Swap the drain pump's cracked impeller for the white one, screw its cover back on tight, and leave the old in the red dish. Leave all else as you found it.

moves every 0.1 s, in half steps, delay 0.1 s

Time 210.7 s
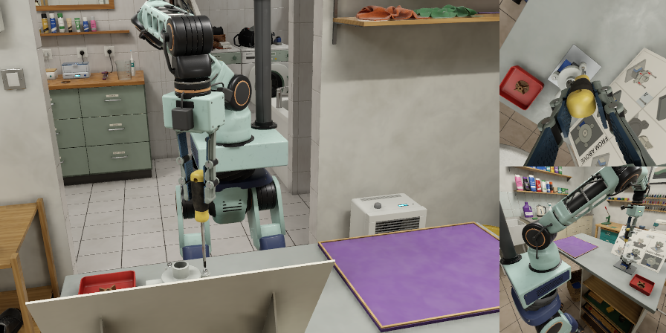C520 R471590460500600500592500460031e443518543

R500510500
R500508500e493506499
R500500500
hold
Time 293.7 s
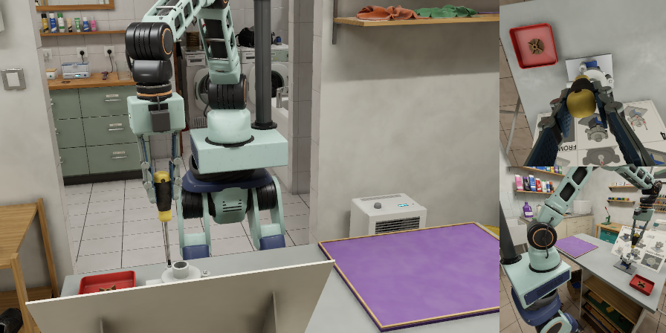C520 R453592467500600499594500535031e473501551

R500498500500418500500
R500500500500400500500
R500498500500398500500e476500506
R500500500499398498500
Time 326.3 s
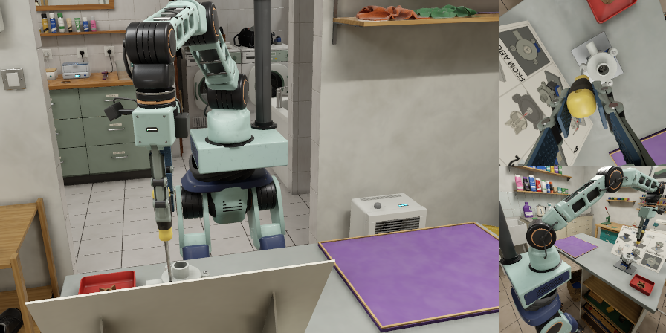C520 R458591446500600500492500600031e467520533

R500500500500398500500
R500498500502398499500
R500498500502398499500e479508499
R500500500499398498500
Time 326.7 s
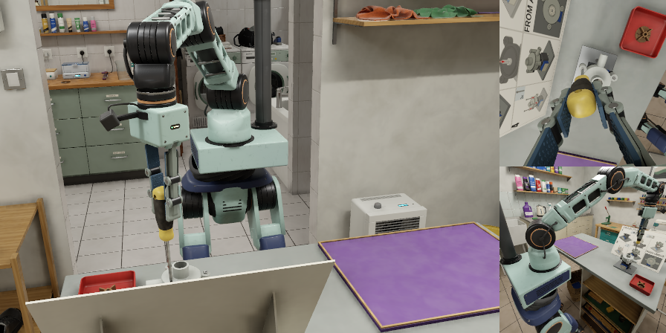C520 R458591446500600500424499565031e465520533

R498500501499398498500
R498498501500398500500
R500500500500398500500
R500500500500396500500
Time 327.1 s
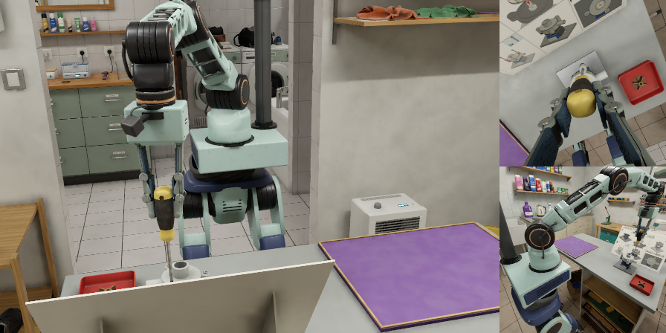C520 R457591446500600500400500494031e461521534

R500500500500398500500
R500500500500398500500
R500500500500396500500
R500500500500398500500
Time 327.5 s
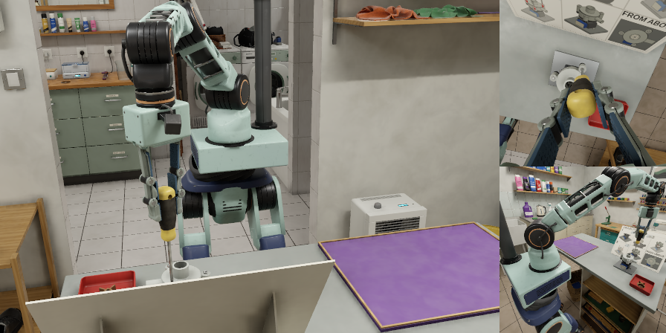C520 R457591446500600500434500425031e458522534

R500500500500398500500e482510500
R500498500500398500500
R500498500500398500500
R502500499499398498500
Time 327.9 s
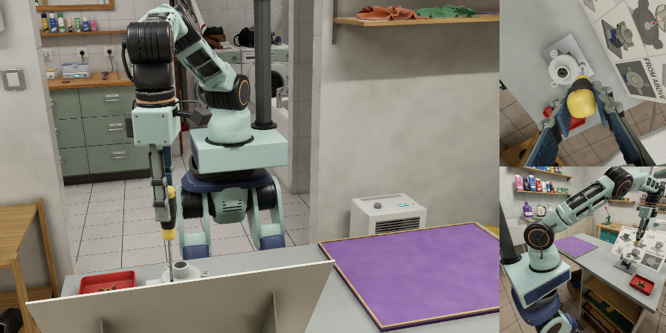C520 R457591446500600500505500400031e455524534

R501502497499404498500
R499508498500442500500
R498514501500480500500
R501512502500496500500
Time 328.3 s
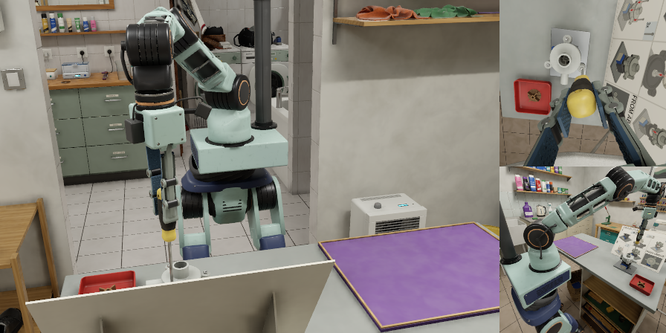C520 R457592446500600500557500418031e453525533

hold
hold
R502506499500546500500
R500506500500590500500
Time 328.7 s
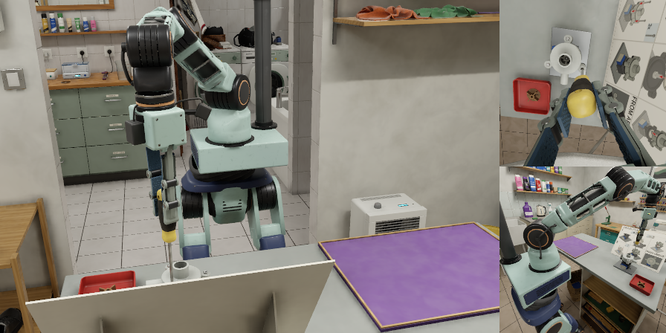C520 R457592446500600500554500416031e453525533

R502506499500604500500
R501506497500606500500
R502506499500606500500e508496498
R502506499500608500500
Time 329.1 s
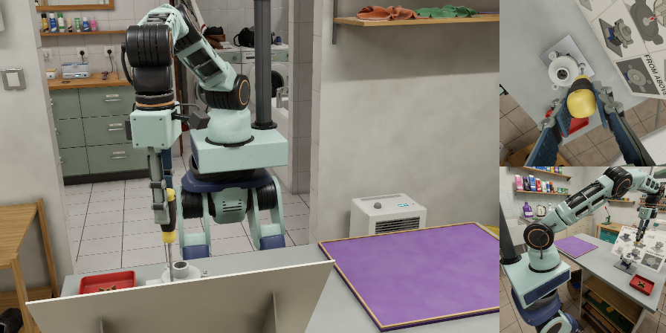C520 R457592446500600500480500402031e455523534

R502508499500608500500
R501508497500608500500
R501508497500608500500
R502508499500608500500
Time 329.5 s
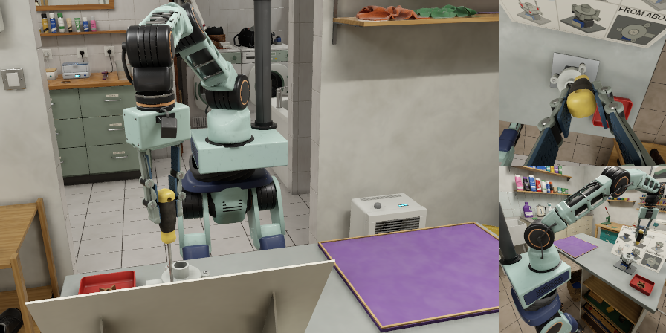C520 R457592446500600500416500446031e458522534

R502508499498606501500
R502508499498606501500
R501508497500608500500
R501508497500608500500
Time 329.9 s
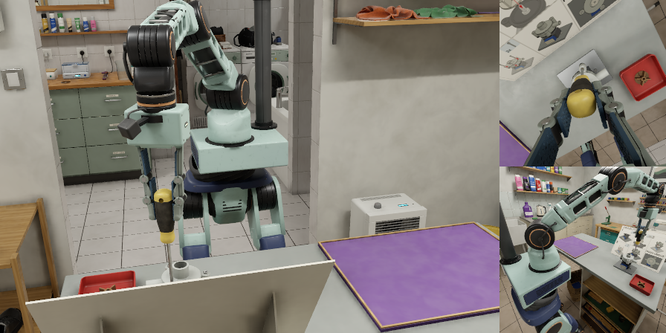C520 R458592446500600500402500522031e462521534

R501508497500608500500e511498499
R502508499499606503500e509496500
R501508497501606502500
R499508498500608500500
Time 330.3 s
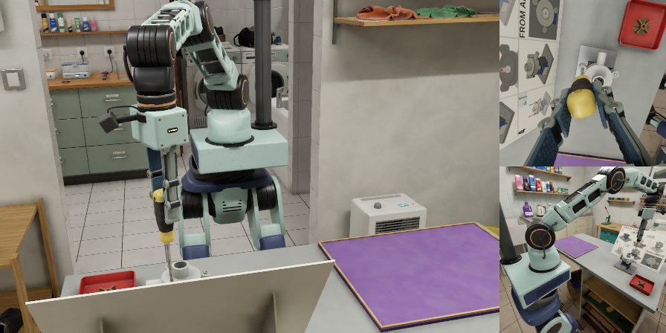C520 R458592446500600500447500585031e464520533

R499508498500608500500
R501508497499608503500
R501508497501608502500
R501508497501608502500
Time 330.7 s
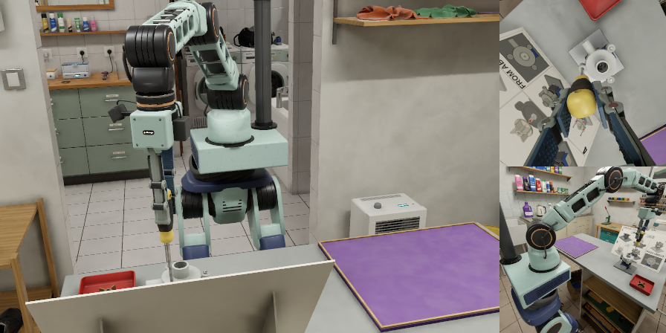C520 R458592446500600500524500597031e467520533

R499508498501608502500
R499506498499598503500
R500500500
R500492500501500502500
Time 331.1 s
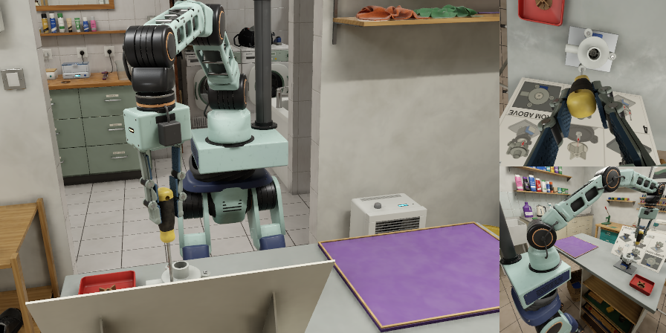C520 R458592446501600500582500557031e471520532

R497492499500450500500
R498494501500414500500
R501498502500402500500
R502500499500398500500
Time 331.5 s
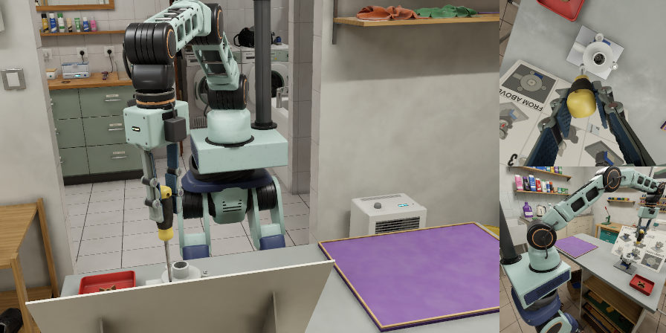C520 R458591446500600500549500587031e470520533

R500500500499398498500
R500498500499398498500e476500501
R500498500500398500500
R498500501500398500500
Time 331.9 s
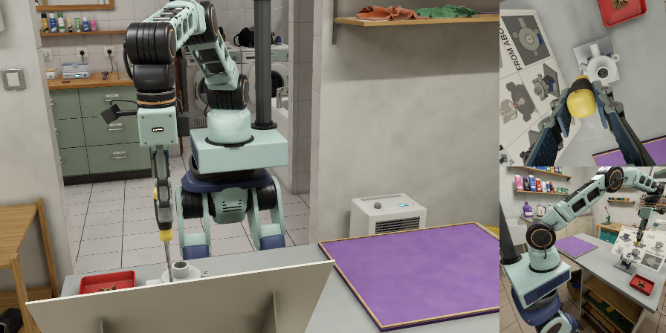C520 R458591446500600500475500597031e466520533

R500500500502396499500
R500500500500396500500
R500500500500398500500
R500498500500398500500
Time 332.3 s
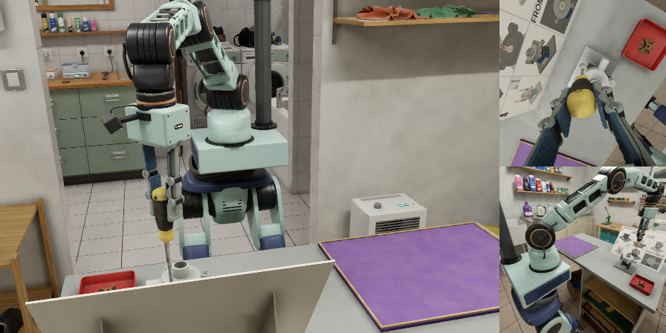C520 R458591446500600500414500551031e463520533

R498500501500398500500
R498500501500396500500
R500500500500398500500
R500500500500398500500
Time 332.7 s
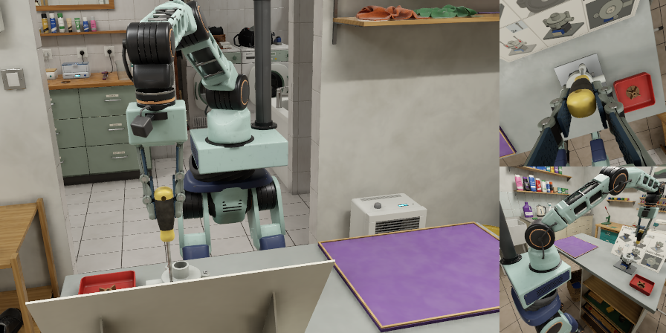C520 R457591446500600500403500476031e461521534

R500500500500396500500
R500498500500398500500e481510498
R502500499500398500500
R499500498500400500500
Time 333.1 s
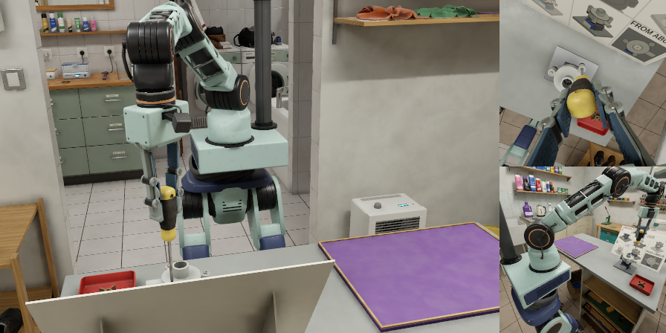C520 R457591446500600500448500414031e457522534

R500500500500398500500
R500498500500398500500
R500500500500396500500
R502500499500404500500
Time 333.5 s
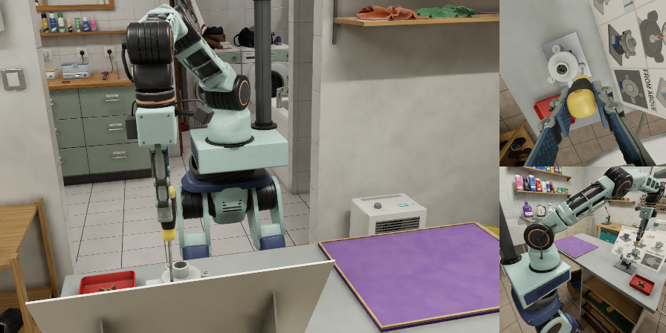C520 R457591446500600500523500403031e455524534

R502508499500442500500
R500514500500480500500
R500510500
hold
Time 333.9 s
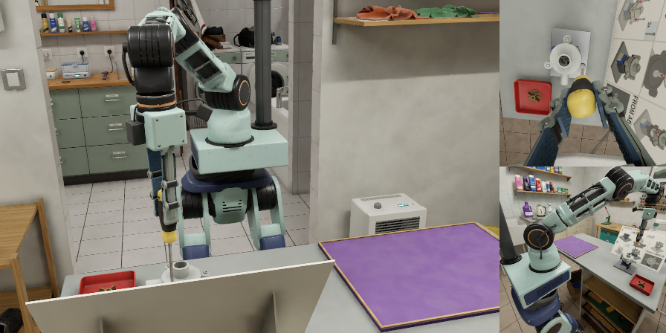C520 R458592446500600500556500417031e454525533

hold
R499506498500544500500
R499506498500588500500
R500506500500604500500
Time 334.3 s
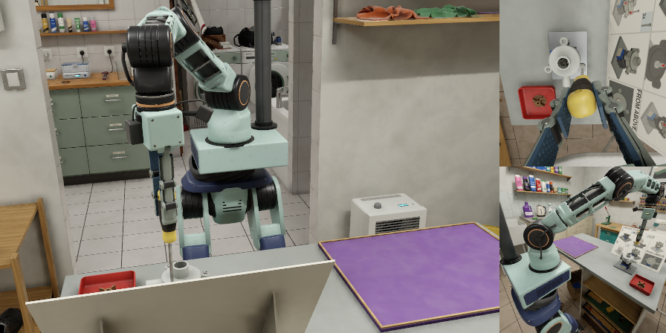C520 R457592446500600500537500407031e454525533

R502506499500604500500e505492502
R502506499500604500500
R499506498500604500500
R500508500500604500500
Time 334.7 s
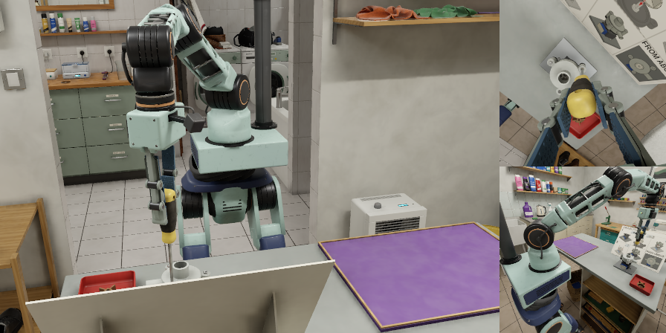C520 R457592446500600500461500408031e456523533

R502508499500604500500
R502508499500604500500
R502508499500606500500
R502508499500606500500
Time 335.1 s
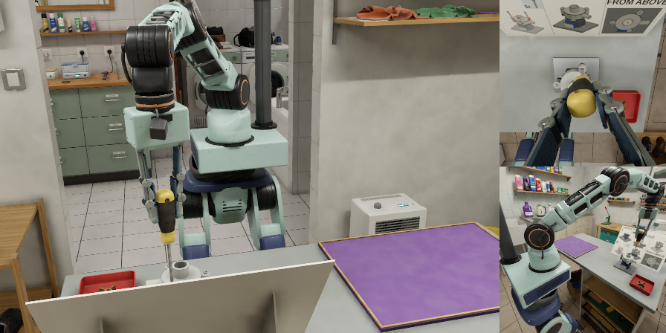C520 R457592446500600500408500462031e459522534

R501508497500606500500
R501508497501604502500e512500501
R502508499501606502500
R500508500498606501500
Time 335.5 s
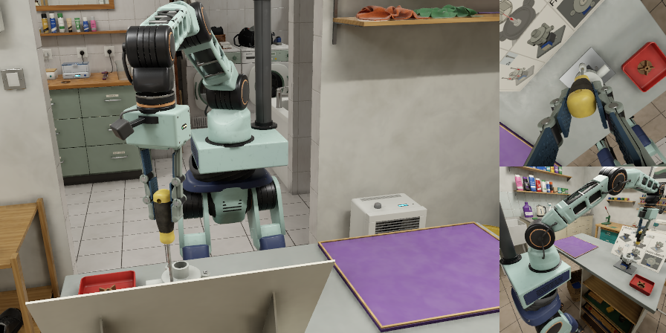C520 R458592446500600500407500538031e462521533

R500508500498606501500
R501508497501604502500
R501508497501606502500
R501508497501606502500
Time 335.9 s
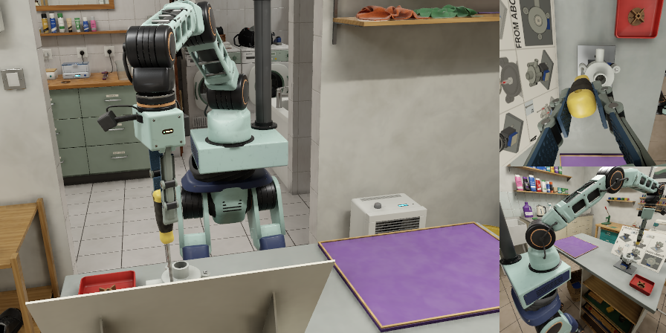C520 R458592446500600500461500592031e465520533

R499508498498602501500
R499508498500586500500
R499508498501568502500
R501508497501560502500
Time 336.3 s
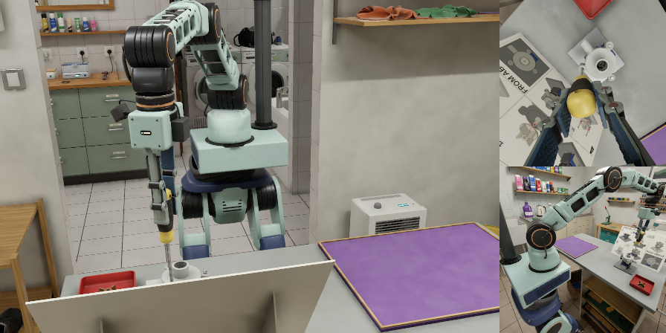C520 R458592446501600500528500596031e468520533

R502508499499558503500
R500508500498558501500
R499508498500558500500e500500500
R498508496500558500500
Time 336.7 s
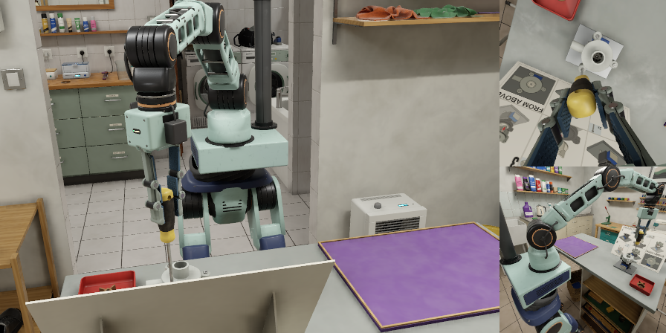C520 R458592446500600500565500576031e471520533

R499508498500560500500
R499508498501560502500
R499506498501554502500
R499500498500528500500
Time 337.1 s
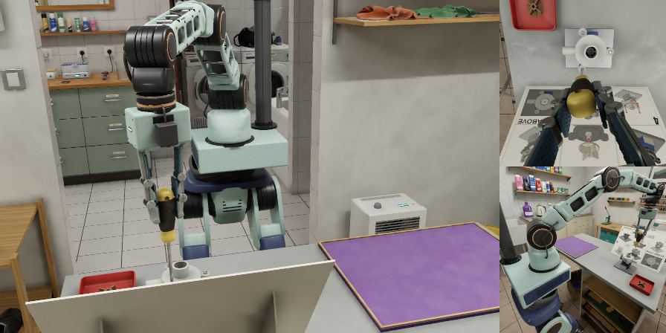C520 R458592446500600500590500544031e471521532

R498492501500498500500
R500492500500478500500
R498492501498470501500
R501498502500466500500
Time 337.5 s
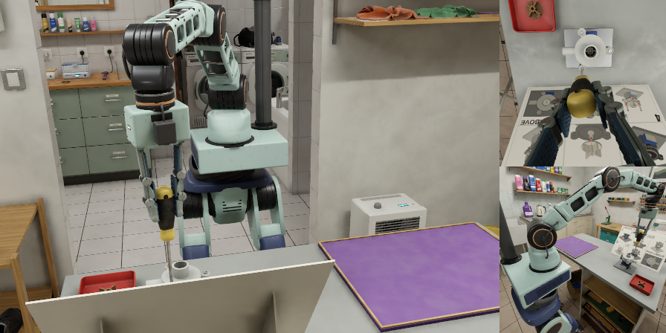C520 R458591446500600500588500548031e471520532

R500500500500466500500
R500500500500466500500
R500500500500462500500
R500498500500438500500
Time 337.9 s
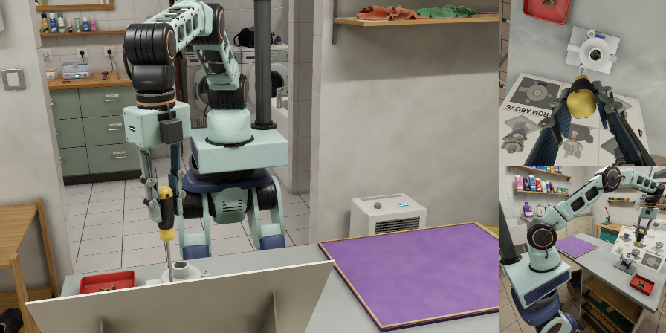C520 R458591446500600500572500569031e471520533

R500500500500412500500
R501500502500400500500
R498498501500398500500
R500498500500398500500
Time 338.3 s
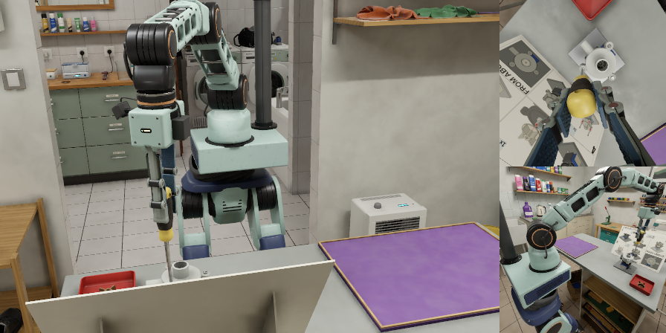C520 R458591446500600500515500599031e469520533

R500500500502398499500
R500500500502398499500
R500500500499398498500e479500504
R498500501499398498500
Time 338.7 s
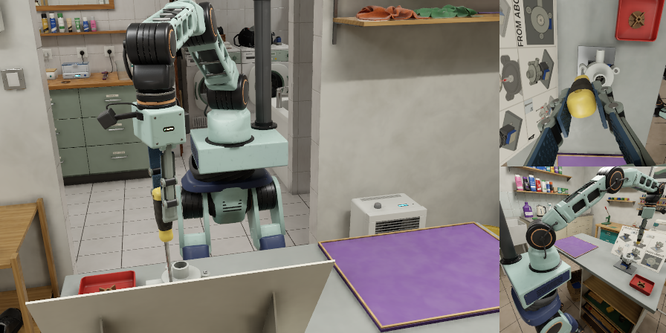C520 R458591446500600500441500581031e466520533

R498498501500398500500
R500500500500398500500
R502500499500398500500
R500500500500398500500
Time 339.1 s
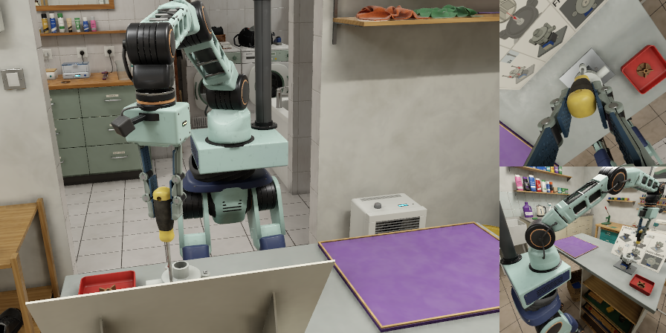C520 R457591446500600500401500516031e462520534

R500500500500396500500
R500500500500398500500
R500500500500398500500
R500498500500398500500e481508498
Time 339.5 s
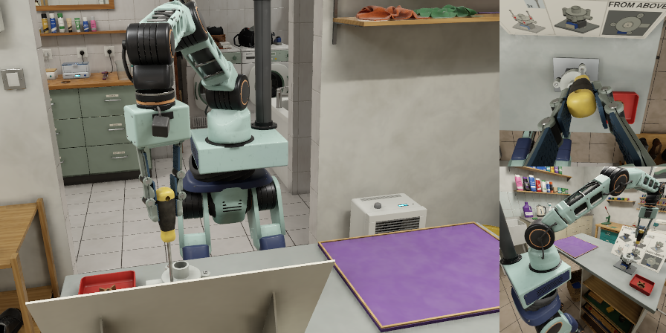C520 R457591446500600500418500442031e460521534

R500498500500398500500
R499500498500396500500
R499500498500396500500
R502500499500398500500
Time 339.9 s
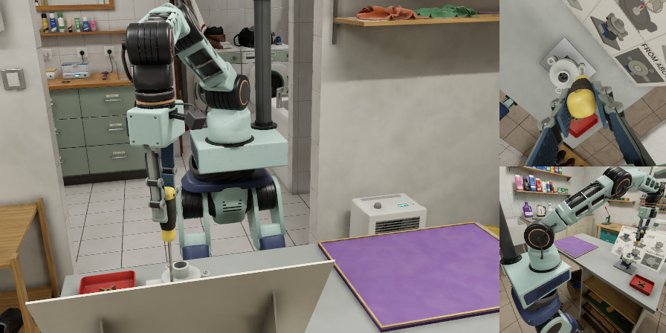C520 R457591446500600500483500402031e456523534

R500500500500404500500
R500508500500442500500
R500514500
R501510502500496500500
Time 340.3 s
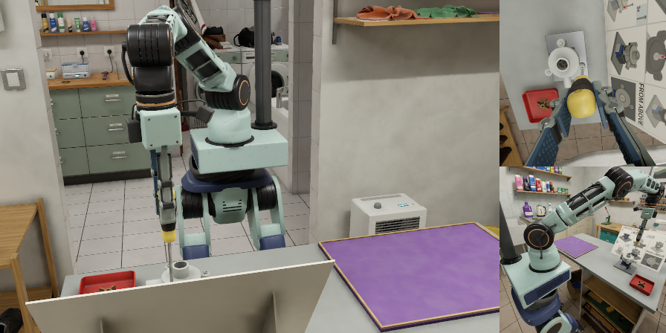C520 R457592446500600500537500407031e455524533

R500508500
R499508498500502500500
hold
R502506499500506500500
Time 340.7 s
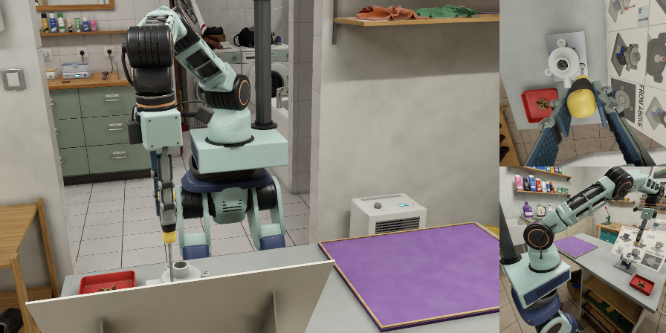C520 R457593446500600500538500407031e454524533

R502506499500526500500
R499506498500548500500
R499506498500558500500
R500506500500560500500
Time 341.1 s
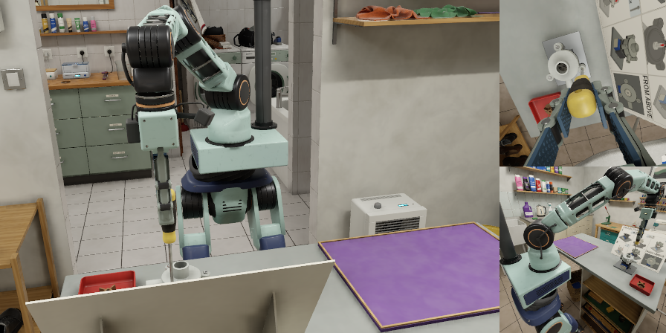C520 R457593446500600500517500401031e455524533

R500506500500548500500
R501506497500532500500
R501506497500526500500
R502506499500524500500
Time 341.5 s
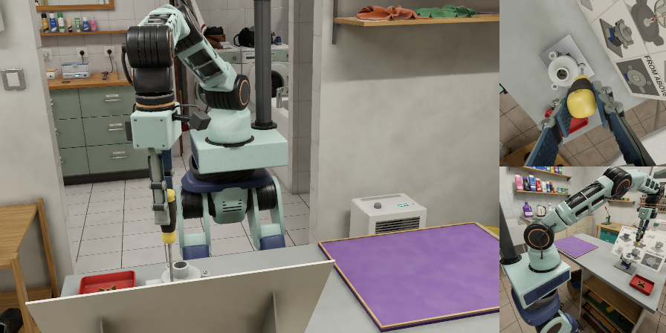C520 R457593446500600500489500401031e456523533

R500506500500524500500
R499506498500526500500
R499506498500526500500e495502503
R499506498500526500500
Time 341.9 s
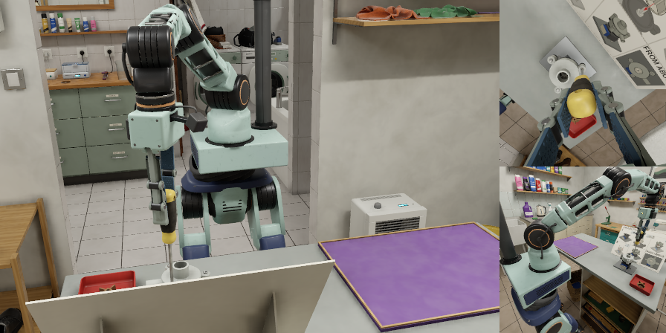C520 R457593446500600500475500403031e457523533

R499506498499526498500
R500500500500494500500
R502500499
hold
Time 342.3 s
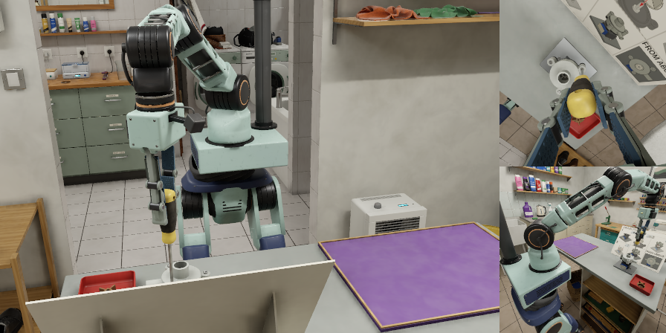C520 R457593446500600500473500404031e456523533

hold
hold
R500488500
R503474501500502500500
R513454507500512500500
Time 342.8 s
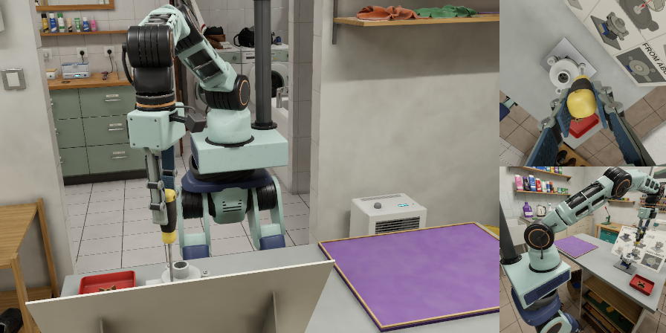C520 R457592446500600500473500404031e456523533

R529444517500524500500
R558456535501548502500
R587480552502570504500
R601496561504570507500
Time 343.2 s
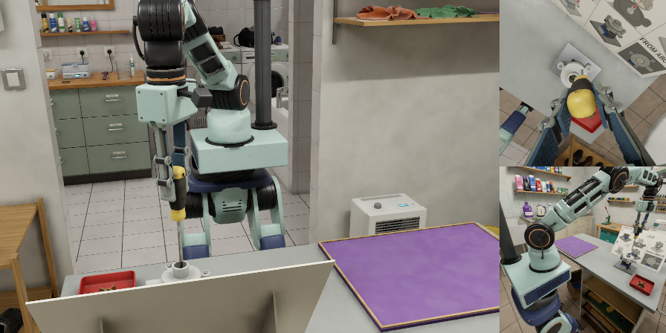C520 R464582450500600500453500412031e460517537

R602500563505566509500
R602506563504562512500
R601508561502560513500
R603510562498562514500
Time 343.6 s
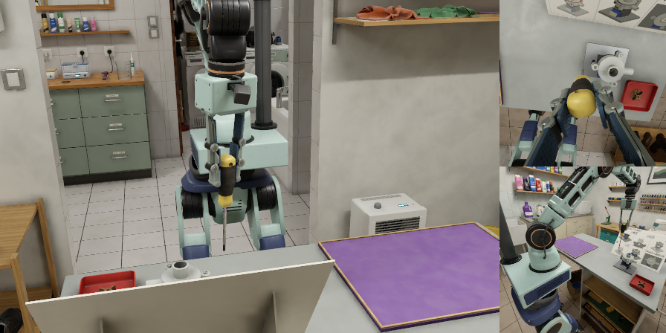C520 R486582463493600503416496445031e472505546

R601512561497560515500
R601516561495560516500e554488517
R600516559492560515500
R600518559489560514500
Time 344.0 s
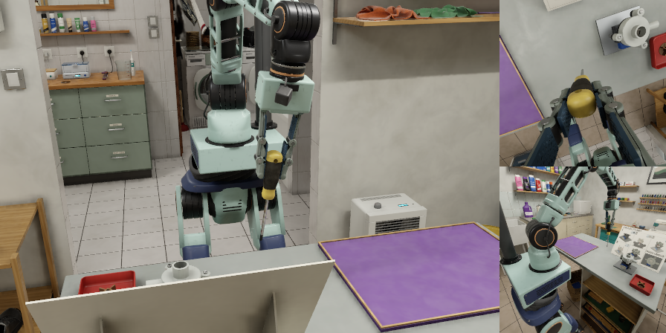C520 R509585476484599506402485488031e485501551

R600518559486558516500
R601522561483558515500
R600524559480556514500
R597526558478556514500
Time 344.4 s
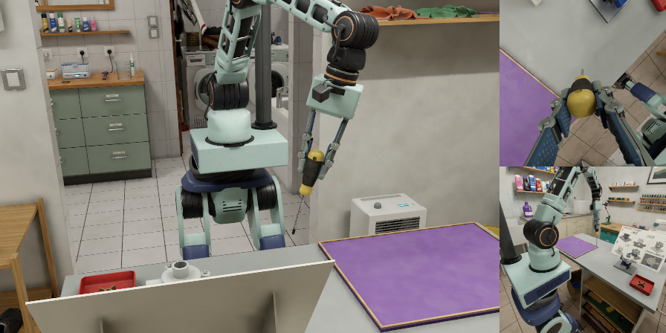C520 R531589489474597505409474534031e499501554

R599528557475558513500
R600532559472556512500
R596534556470554511500
R594540557469554509500e576536517
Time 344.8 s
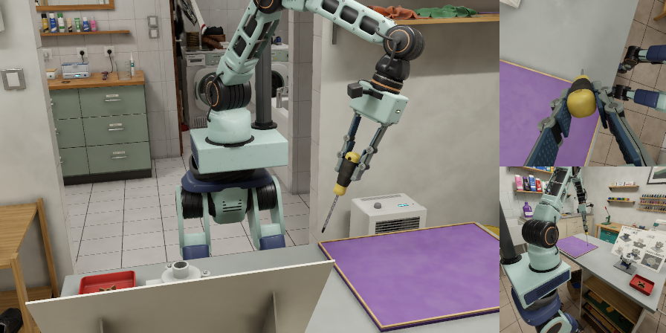C520 R553596502465594500435476572031e515505558

R593544556468552507500e578544516
R587554552469544505500e578548521
R581562549472536503500e574552521
R561564536483522502500
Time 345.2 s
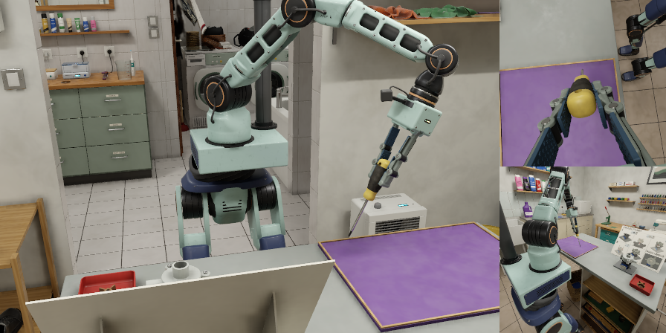C520 R574606514458590493468492595031e533514562

R539560523493508499500
R521548510498502496500
R516538505502500495500
R528532506503500489500
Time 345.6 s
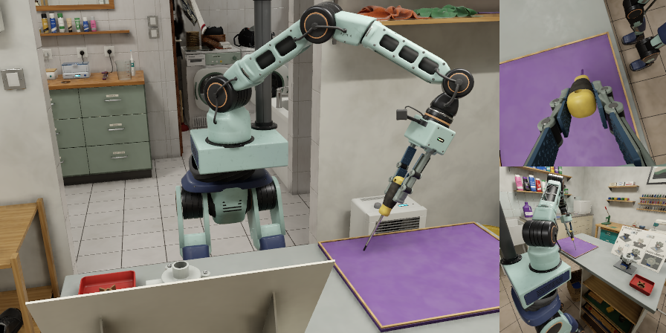C520 R583619519456589490478500598031e542523564

R540532509503500485500
R544540511504500482500
R541546510506500481500
R536550509505500479500
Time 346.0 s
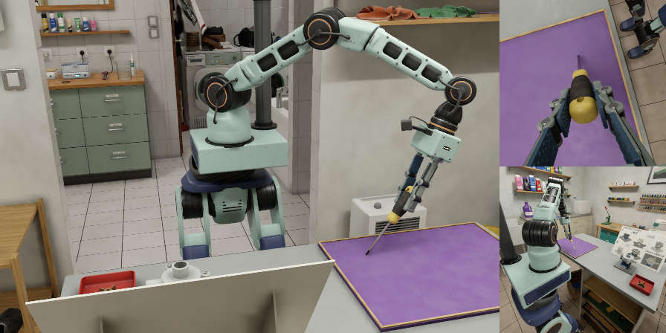C520 R591625521464593492478500598031e544527563

R533550508505500479500
R530552507503500480500
R525552505504500482500
R518550504504500482500
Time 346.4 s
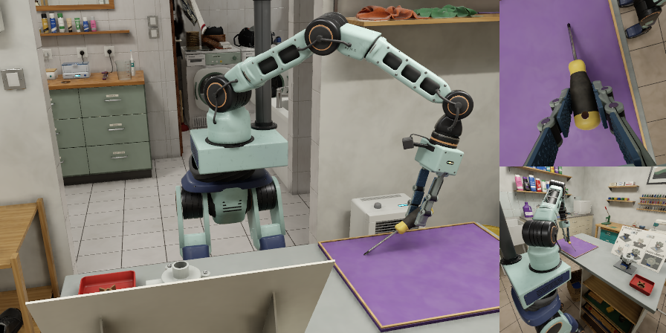C520 R599636523476597495478500598031e545529561

R513548503504500482500
R508542503503500485500
R505536502503500487500e490504480
R505528502502500490500
